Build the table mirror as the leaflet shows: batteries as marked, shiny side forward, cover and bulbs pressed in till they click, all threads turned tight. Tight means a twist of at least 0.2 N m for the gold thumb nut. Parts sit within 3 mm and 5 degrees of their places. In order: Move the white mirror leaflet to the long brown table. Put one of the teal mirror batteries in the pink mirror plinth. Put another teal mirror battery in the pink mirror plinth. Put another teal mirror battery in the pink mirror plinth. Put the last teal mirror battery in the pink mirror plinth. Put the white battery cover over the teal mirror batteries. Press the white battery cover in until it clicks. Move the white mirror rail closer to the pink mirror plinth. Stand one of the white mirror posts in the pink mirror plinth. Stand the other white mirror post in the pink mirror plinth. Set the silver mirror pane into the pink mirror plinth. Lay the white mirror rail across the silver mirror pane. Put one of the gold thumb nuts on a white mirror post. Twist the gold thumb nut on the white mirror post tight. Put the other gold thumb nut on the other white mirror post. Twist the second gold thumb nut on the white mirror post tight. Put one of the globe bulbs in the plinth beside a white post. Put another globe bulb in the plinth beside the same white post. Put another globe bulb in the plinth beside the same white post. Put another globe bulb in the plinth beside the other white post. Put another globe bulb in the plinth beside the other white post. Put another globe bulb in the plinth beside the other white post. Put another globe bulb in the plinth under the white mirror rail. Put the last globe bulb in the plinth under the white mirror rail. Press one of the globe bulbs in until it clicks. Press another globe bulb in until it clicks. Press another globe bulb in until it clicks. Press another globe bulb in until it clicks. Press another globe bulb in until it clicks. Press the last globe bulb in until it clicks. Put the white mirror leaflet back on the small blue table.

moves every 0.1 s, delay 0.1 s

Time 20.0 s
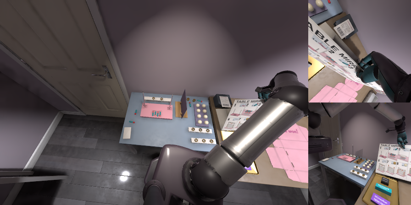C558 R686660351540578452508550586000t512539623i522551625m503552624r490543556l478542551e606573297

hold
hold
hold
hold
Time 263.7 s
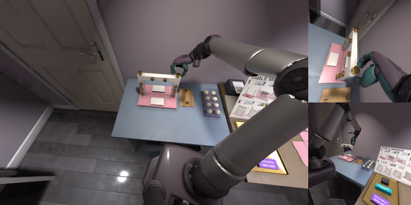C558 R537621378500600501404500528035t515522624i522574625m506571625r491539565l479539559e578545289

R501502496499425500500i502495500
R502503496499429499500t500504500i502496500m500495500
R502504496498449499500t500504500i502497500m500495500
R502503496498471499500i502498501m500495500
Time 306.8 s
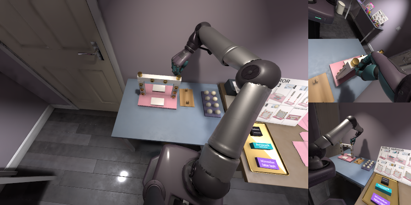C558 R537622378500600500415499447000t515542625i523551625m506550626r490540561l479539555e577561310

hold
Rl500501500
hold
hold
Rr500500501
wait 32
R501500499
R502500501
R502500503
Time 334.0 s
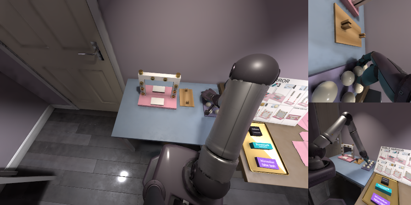C558 R602677371545582535439500579029t515525625i524569626m506569626r490540566l478539559e567555308

Rt500500499i500500499m500497500
Rt501511497i499495498m500496498r500500499
Rt502521493i499491497m499492496r500500497l501501498
R500495499t503528491i498487497m499489495
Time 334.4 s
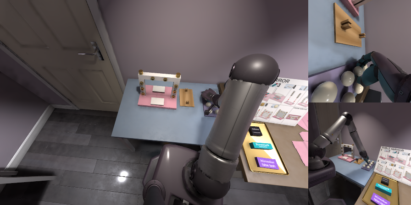C558 R602678371545582535439500579026t515526624i524567625m506567625r490540565l478539559e567555308

R500486499r500500497l501501497
R499475498m500488496r500500497
R498468498500501501500l500500498
R490465492500507504500t502525492i499487496r500500497l500500498
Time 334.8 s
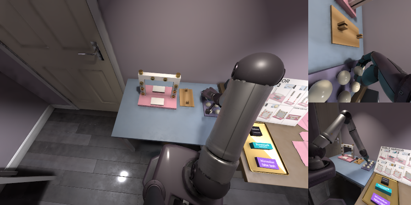C558 R601671371545582535439500580025t515527624i523567625m506567625r490540561l479540556e566550303

R475466484499518509500
R460471474499528516500m500488495r500501497l500501498
R449478467499535523500
R447486464501538528500r500501498l500501498
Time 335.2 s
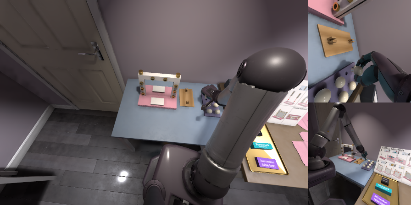C558 R591662364540589523462493592025t515527624i525566625m507567625r490541558l478541553e558540292

R448493466502539531500
R452498469504539532500r500501498l500501498
R455502473506539533500
R459504477509539533500
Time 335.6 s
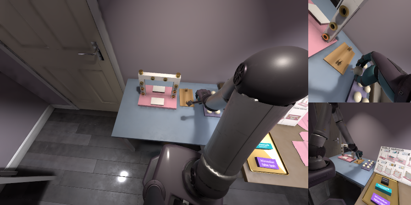C558 R573661354513598514511484598025t515527624i525566625m507567625r490542556l478542551e549535284

R461506480511539532500r499502499
R463508484514539530500
R464509487515539529500
R466510490517538526500e473513521
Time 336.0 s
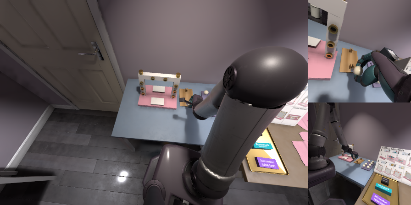C558 R559663349487595529558483580025t515527624i525566625m507567625r489543556l478542551e543536285

R467510493518537524500
R469511496519536521500
R470511499519536518500
R471512502519535515500
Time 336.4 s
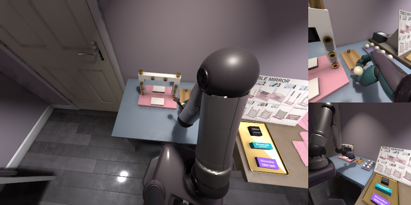C558 R548666349481581555588489546025t515527624i525566625m507567625r489543556l478542551e533542294

R470513505520535513500
R470515510520535511500
R471517517520534509500
R477516523516528507500
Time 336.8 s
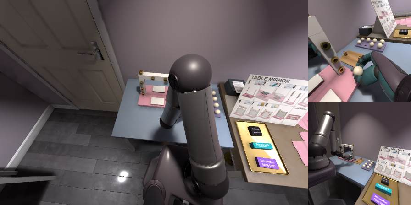C558 R539670353498565576600496506025t515527624i525566625m507567625r489543556l478542551e520553303

R486512526511519504500
R495506523
R500502514
R501500506
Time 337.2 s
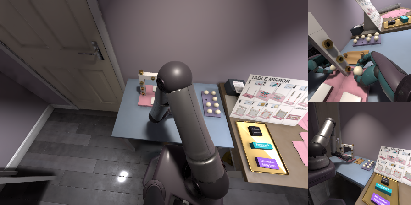C558 R536673361509557582599500489025t515527624i525566625m507567625r489543556l478542551e516560308

hold
Rt504525491
hold
R501499499
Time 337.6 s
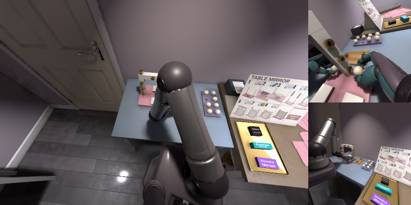C558 R536673362509557582599500489025t516527624i525566625m507567625r489543556l478542551e516561308

R502499501
R503498502499500500500
R503498504
R503499505
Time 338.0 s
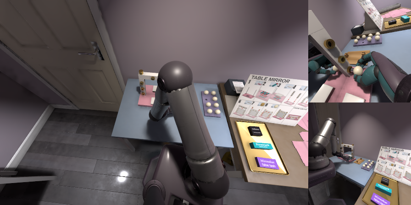C558 R536673362509558581599500489025t516527624i525567625m507567625r489543556l478542551e517560308

R502499506
R501500506
R501499504
Rt502525492i497487496
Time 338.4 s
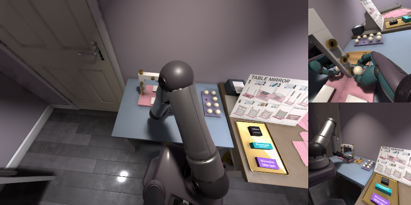C558 R536673365509558581599500489025t516527624i525567625m507567625r489543556l478542551e517560309

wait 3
Rt501513497i499494499m500494498
R501499500t501500500i501500500m500500501
Rt500498500i500502500m500502500
Rt500496500i500504500m500504500
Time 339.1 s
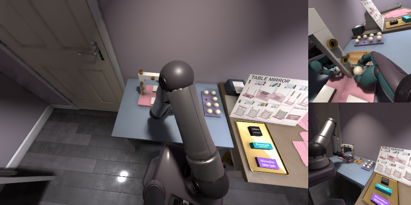C558 R537673365509558581599500489027t515525624i524567625m507568626r489543556l478542551e517560309

R500500500t500490500i500511500m500510500r500499502l500499501
Rt500488500i500512500m500512500r501496503l501498505
Rt500492500i500508500m500508500r500499505l500499503
Rt500497500m500503500r500499504l501498505
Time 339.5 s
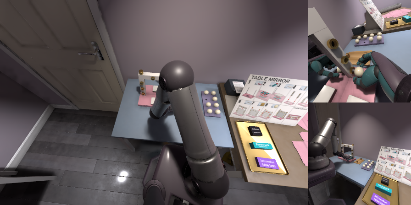C558 R537673365509558581599500489045t515517624i524577626m507577626r490542557l478541552e517561309

Rr500500506l501499504
R500495494t500501500r500499505
R499489485r500500504
R499482476t500504500i500498500m500498500r500500502l500500502
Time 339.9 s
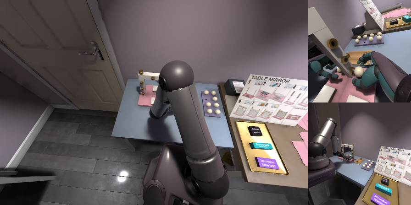C558 R537672364509558581599500489051t515514624i524580625m507580626r490540565l479539558e518559308

R500479471499499499500t501512499i499494500m499494499r500500499l501500500
R508475468494495494500t500505500i500497500m500497500r500500501l500500501
R520471467486490487500t501513498i499493499m500493498r500500498l500500498
R536469470479486480500t499495500i500501500m500501500r500500501l500500501
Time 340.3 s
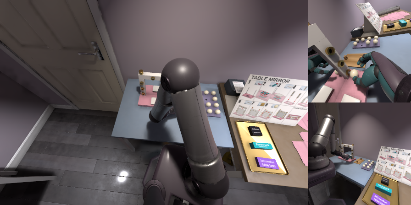C558 R537665355508561579600496492039t516522624i524576625m506576625r490540565l479539559e520551300

R550471476475483476500
R561476484472482475500
R568482491470481475500
R571487494469481476500
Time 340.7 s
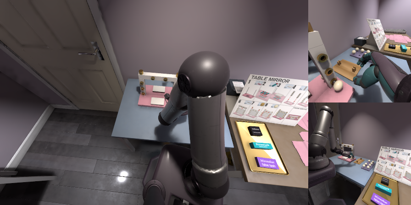C558 R554657348513578561594471516043t515518624i523576626m506576625r490540566l479539560e531540290

R571493495468481476500
R570498495467483476500e519493493
R568504495466484476500
R562512497466487477500
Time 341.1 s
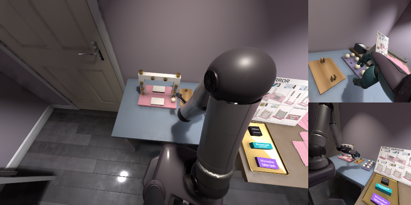C558 R577656345526591533578460548044t515517624i523576626m506576625r490540566l479539560e539537287

R553521499468491480500
R540527501475496484500
R527529501484498490500
R515524500
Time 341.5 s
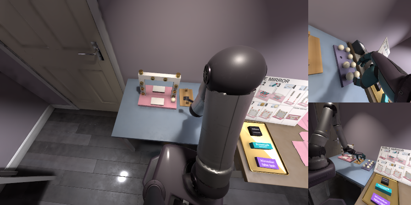C558 R595663344544589505564464568044t515517624i523576626m506577625r490540566l479539560e539544298

R507514499497500498500
hold
R501501499
hold
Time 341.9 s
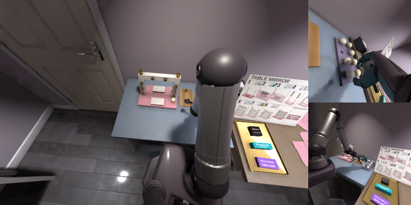C558 R597668344547588501562466570044t515517624i523576626m506577625r490540566l479539560e539547302

hold
hold
R502507499
R503515500
R505521500
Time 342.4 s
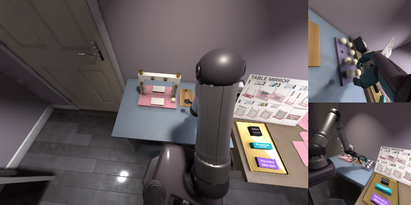C558 R598669344547588501562466570044t515517624i523576626m506577625r490540566l479539560e539548304

R505522499
R505518499
R504513499t500505500i500495500m500495500
R503508499
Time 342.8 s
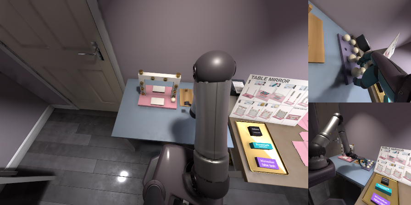C558 R599676344547588501562466570043t515518624i523576626m506576625r490540566l479539560e541554310

R502505499i500495500
R501502499t500504500i500495500m500495500
Ri500495500
Rt500503500i500494500m500495500
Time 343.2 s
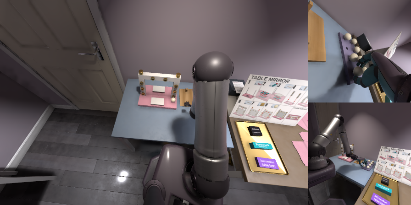C558 R600677345547588501563466570032t515523624i523570626m506570625r490540566l479539560e541555311

Rt500499500i500494500m500495500
Rt501503499i500498499m500499499
Rt502514497i499495498m500495498r500500498l500500498
R500495498t502525494i499491497m500492497r500500497
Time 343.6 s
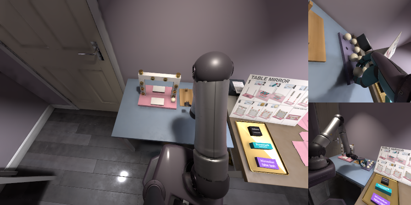C558 R600677345547588501562466570028t515523624i524566625m506567625r490540566l479539559e541555311

R500486499t502526492i498489496m500490496l501500497
R500474499501500500500i498487497m500488496r500500497
R499465499503501501500i498486496m499487495r500500497l501501497
R493460499509504506500
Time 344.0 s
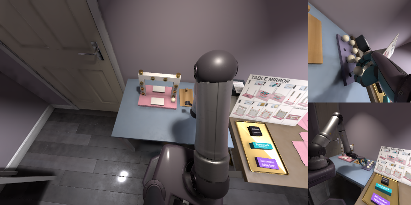C558 R599671344547588502563465570025t515526624i524566626m506567625r490540562l479540556e541550305

R482459498520509513500r500500497l500500498
R467464497530515519500l500500498
R450472496538520521500r500501497l500500498
R436483496541524521500
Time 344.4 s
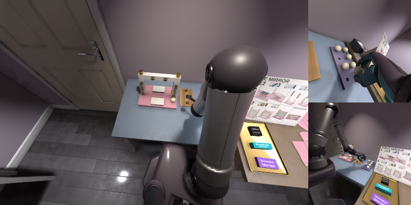C558 R589659345532592523578460549025t515526624i524566625m505567625r490540559l479540553e541539291

R426492496541526520500r500501498l500501498
R421498496541528518500
R419502498541529517500
R421505502542529515500r499501499l500501499
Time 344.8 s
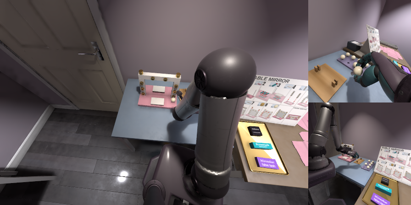C558 R564656346526579556594467504025t515526624i524566625m505567625r490541557l478541551e531542293

R424506508543528513500e444537524
R432508516543525511500
R442509525542521509500r500502499
R458508531534515507500
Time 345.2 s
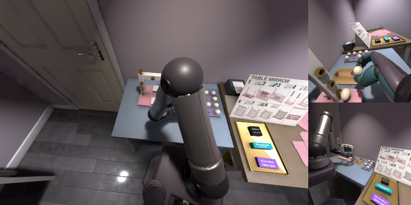C558 R542657351537550578592488464025t515526624i524566625m505567625r490542556l478542551e514554300

R476506533523509504500
R490502527513504502500
R498500516
R500499507
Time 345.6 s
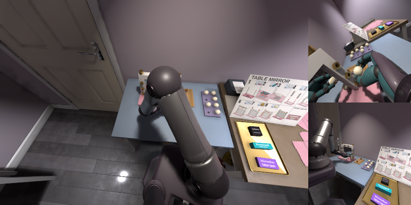C558 R536658361543534584589500455025t515526624i524566625m505567625r490543556l478542551e508562305

hold
hold
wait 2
R500499500498501500500
R501499500497502501500
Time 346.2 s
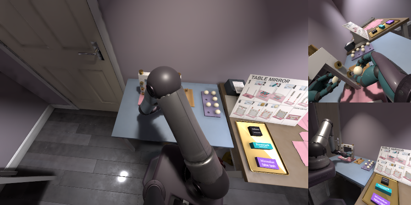C558 R536658362542534584589500455025t515526624i524566625m505567625r490543556l478542551e508562305

R501498502496503501500
R501498502497503501500
R501499504498502500500
R501499505t501523493
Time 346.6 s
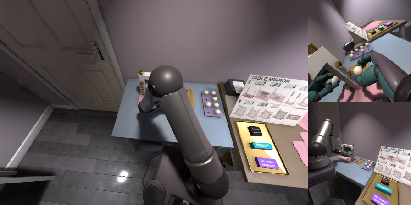C558 R536658362544537581588499452025t515526624i524566625m505567625r490543556l478542551e510562305

R501500505
R501499505
hold
hold
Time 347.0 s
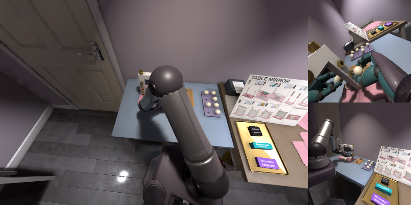C558 R536658365545538581588498452025t515526624i524566625m505567625r490543556l478542551e510562306

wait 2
R500500500t500512497i499493498m501494498
Rt500499500i500499500m500499500
Rt500498500i500502500m500502500
R501499500t500496500i500504500m499504500
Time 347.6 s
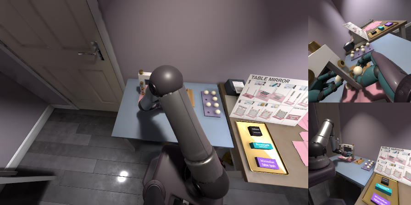C558 R536658365545538581588498452027t515525624i525567626m506568625r490543556l478542551e510563306

Rt500490500i500512500m500511500r500499502l500499501
R501499500t500490500i500514499m501513500r500496504l501497503
Ri499509500m501508500r500499505l500499504
Ri499503500m501502500r500499503l501499503
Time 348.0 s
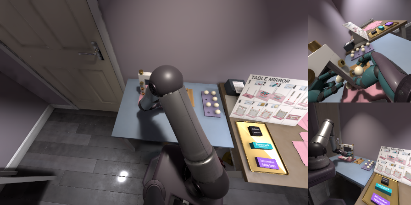C558 R536658365545538581588499452049t515515624i524579625m506580625r490541558l478540553e510563306

R497497493i499499500r500500506l501500506
R492492483i500499500
R487487474498501501500t500504500i500499500m500499500r500499505
R485484469494503503500t501513499i500495500m500495499r500500501l501500500
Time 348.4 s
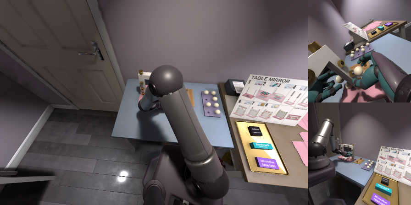C558 R534657362545538581588499452051t515514624i524580625m506580625r490540565l479539559e510560304

R492482470486506508500t501505500i500498500m500498500r500500501l500499500
R504482475476510514500t501512498i500492499m500493498r500500498l500500498
R524482484469512519500t500495501i500499500m500500501r500500501l500500501
R545484494467513522500i500501500
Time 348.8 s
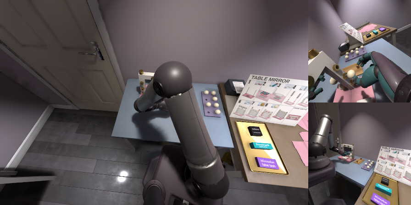C558 R532652354546551573585498448038t516522623i524576625m506576625r490540565l479539559e515553300

R564486502469511522500
R576488508472509521500m500501500
R582489509475507521500
R584490510477506520500e550493495
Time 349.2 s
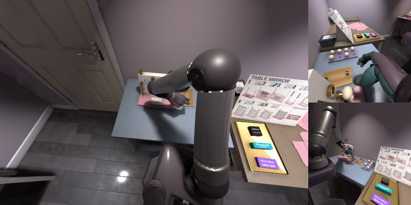C558 R552649353535585539577497437044t515517624i524576625m506576625r490540566l479539560e541542296

R585492508478504520500e546499499
R584495506478503520500
R583499502478502521500
R581504499476501523500
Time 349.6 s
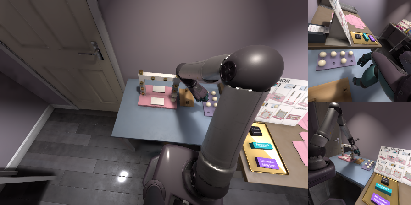C558 R579647355515598513574497433044t515517624i524577625m506577625r490540566l479539560e556543297

R578512495474501525500
R575522491472500528500
R568532487471500529500
R559541484471499529500
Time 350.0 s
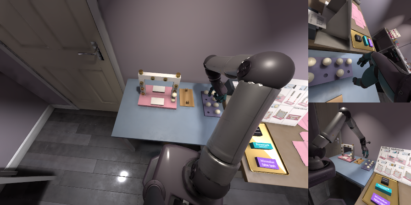C558 R603652352487598483574498433044t515517624i524577625m506577625r490540566l479539560e575556306

R543543483476499524500
R525541485484499516500
R511530489491500509500
R503517493
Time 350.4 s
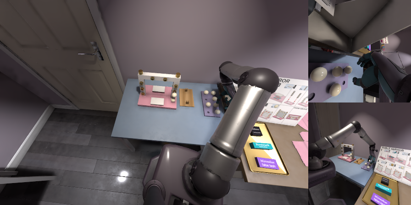C558 R616665346463583459575500433044t515517624i524577625m506577625r490540566l479539560e587574314

R500507497
Re497501503
hold
hold
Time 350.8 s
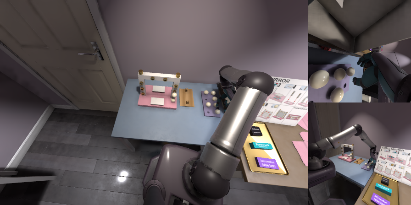C558 R616668345461582457574500433044t515517624i524577625m506577625r490540566l479539560e587576315

hold
R498507496500499499500
R496515493
R494522492
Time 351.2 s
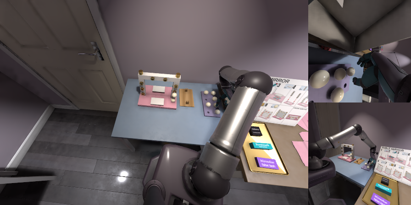C558 R616669345462582457575500434044t515517624i524577625m506577625r490540566l479539560e587576315

R494523492
R495519494
R497514495t500506500i500495500m500495500
R498509497
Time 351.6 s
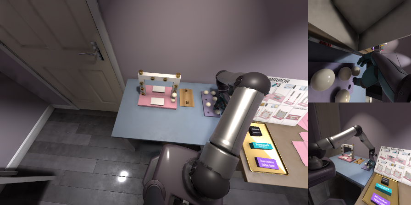C558 R614676343462582457575500434044t515517624i524577625m506576625r490540566l479539560e587578316

Rm500495500
Rt500504500i500496500m500495500
Rt500504500i500496500m500495500
Rt500504500i500496500m500495500
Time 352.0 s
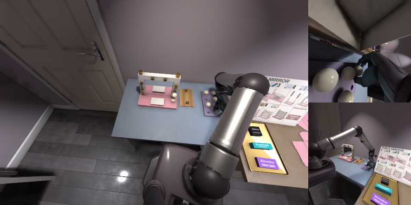C558 R614678342462582457575500434031t515524625i524570625m506570625r490540566l479539560e587579316

Rt500502500i500496500m500495500
Rt500505499i500499500m500498499
Rt501515496i499495499m500495498r500500497l500500498
R500495499t502524492i499491497m500491496
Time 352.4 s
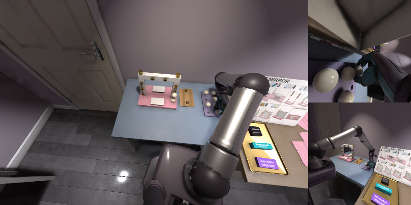C558 R614678342462582457575500434027t516525625i524568625m506567625r490540566l479539560e587579316

R500486499t502525491i499488496m499488495r500500497l501500497
R499474499501500499500t502525492i498487496m499487495r500500497
R497465499502500498500t501523492r500500497l501501497
R486457499506500491500r500500497e479460485
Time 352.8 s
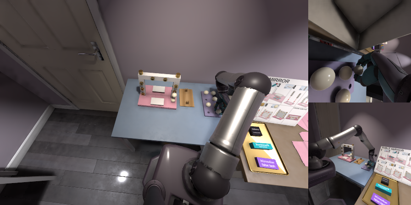C558 R614673342463582457575500434024t516528624i524568625m506566625r490540562l479539557e586574314

R469452497513499481500t501524492r500500497l500500498e460441477
R449450494519497472500r500500497l500500498
R433453490524494468500
R423461487526491468500r500501498l500501498
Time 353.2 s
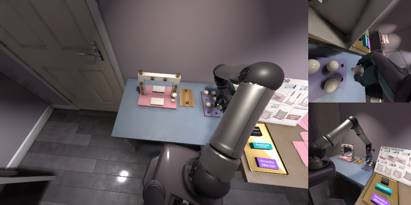C558 R604658342483594470576493435024t516528624i523568625m506566625r490540559l479540554e571553304

R419470485526487470500
R417478485527484473500
R416484487528481476500r499501499l500501499
R418488491531478479500
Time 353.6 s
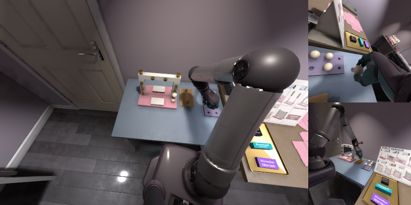C558 R582649340515599496580485442024t516528624i523568625m506566625r490541558l479541552e555541293

R420491497533476483500
R425493505535474488500t500524492r500501499
R430495516537472493500
R441495527538473498500
